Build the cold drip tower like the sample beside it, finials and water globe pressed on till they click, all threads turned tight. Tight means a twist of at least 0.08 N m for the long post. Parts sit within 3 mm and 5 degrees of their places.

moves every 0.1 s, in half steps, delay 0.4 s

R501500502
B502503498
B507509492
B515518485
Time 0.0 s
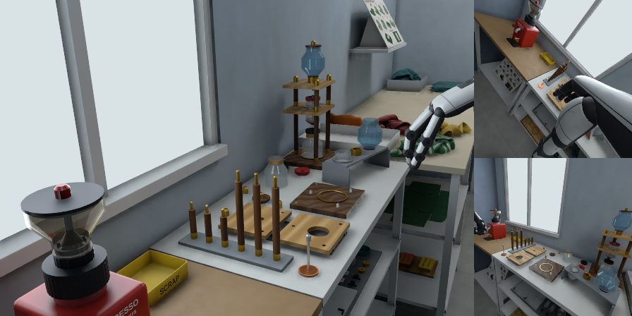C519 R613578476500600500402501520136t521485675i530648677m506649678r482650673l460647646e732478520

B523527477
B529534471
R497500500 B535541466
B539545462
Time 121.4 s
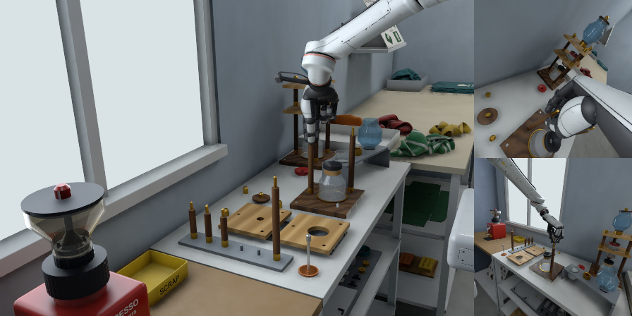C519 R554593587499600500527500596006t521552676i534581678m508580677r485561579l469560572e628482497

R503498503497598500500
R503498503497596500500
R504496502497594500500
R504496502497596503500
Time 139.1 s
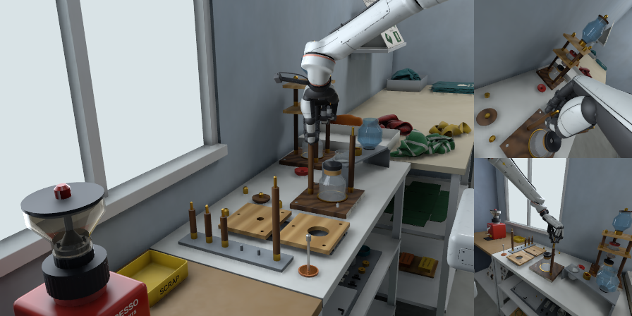C519 R554593587499600500528500596005t521552676i534580678m508577677r485561580l469560572e628482498

R501496502497598500500
R503496500497598500500
R503498500496578501500t509524491
R502498499496538501500
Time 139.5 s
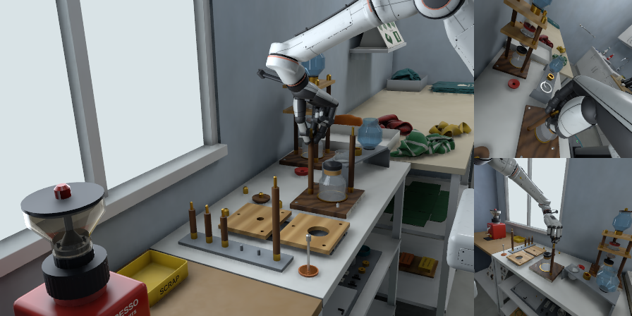C519 R554593587499600501585500553005t519552676i534579678m508578677r485561580l469560572e611493507

Rt513523492
hold
Rt515523491m500488494
Rt508513496i498493497m500493497
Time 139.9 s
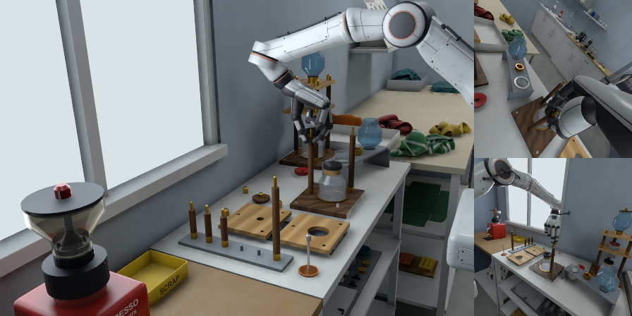C519 R554593587500600501600500493004t514553675i533577677m508580678r485561580l469560572e600508520

R502498496t501501500i500499500m500499500
Rt500499500i500501500m500501500
Rt500499500i500502500m500502500
R503490497t500499500i499502500m500502500
R502470499t500498500i499502500m500503500
R502450499t503492500i500509500m500508500r500499502l500499502
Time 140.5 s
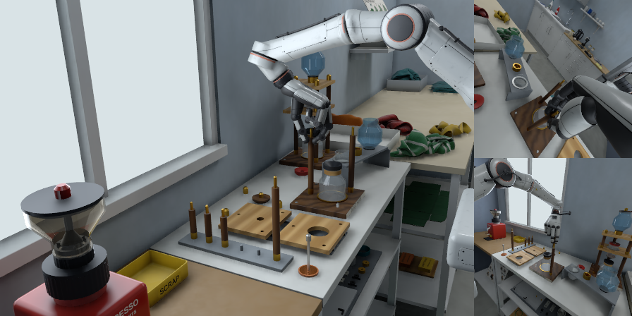C519 R554593587501600500600499492006t514551676i534577678m508580678r485561580l469560572e599509521

R502442499t505486500i500517499m500513499r500499505l501497507
R498438488500490500500t505487501i500515500m500513500r500498505l501498505
R489434468500468500500t504493501r500498509l501498507
R482432445500448500500l500500504
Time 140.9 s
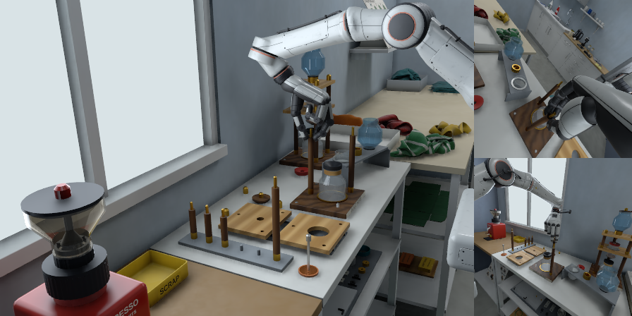C519 R554590587500600500600500492011t514549676i534581678m508583678r485561580l469560572e600509521

R477430434502438499500m501501500r500501505
R475430428502434499500t501500500r500500503l501500502
R475438428500434500500
R475448425500434500500
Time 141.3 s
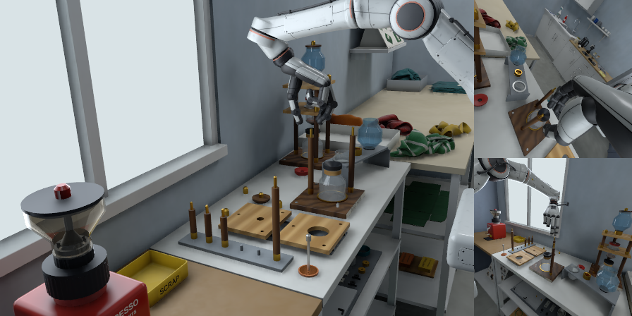C519 R552575583500600500600500508040t520536677i533597678m508597678r486558588l469557580e602503516

R476456419500434500500r500499502l501499501
R475466412500432500500
R476476409500434500500l500499501
R476484406500434500500
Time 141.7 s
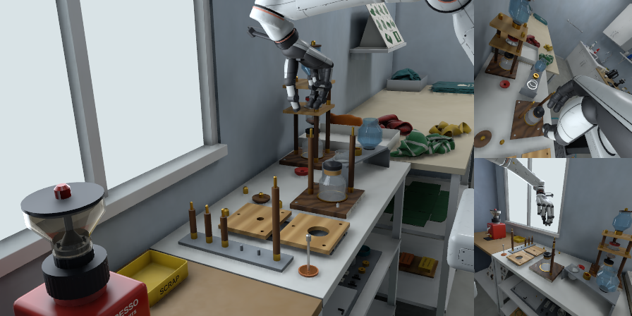C519 R546561567500600500583500556040t521536677i533597678m509598678r486558592l470556583e612490500

R476488406498434501500
R476496406498434501500
R474504410498434501500
R473512412497432503500
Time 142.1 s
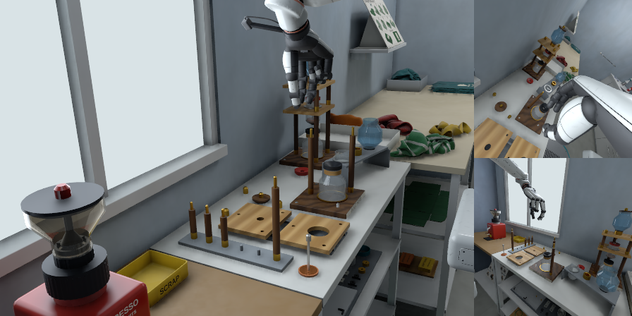C519 R540555547501600501544499590040t521536677i533597678m509598678r486557594l470555584e627481487

R472520417497434503500
R470530419497434503500
R469540423497434503500
R468548428498434504500
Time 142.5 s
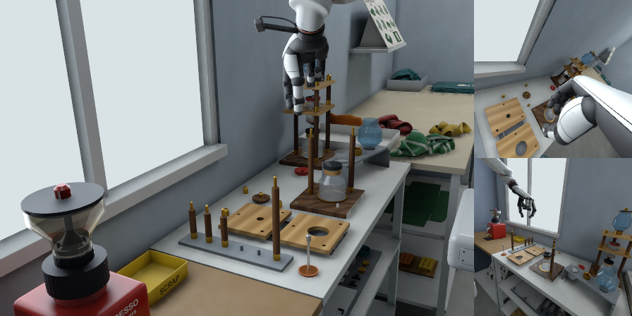C519 R534555527501600501494499600040t521536677i533597678m509598678r486557594l469555584e641477480

R468556431498434504500
R466560432497434503500
R467560437497438503500
R474552449497450503500
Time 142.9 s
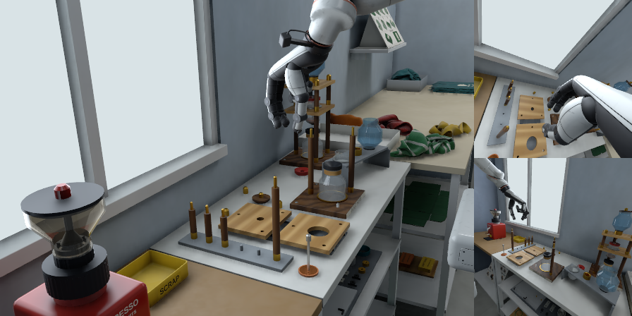C519 R528561511502600501451500587040t521536677i533597678m509598678r486557594l469555584e650476479

R486542473497470503500
R494530492497488503500
R500516500
R503502503497500503500
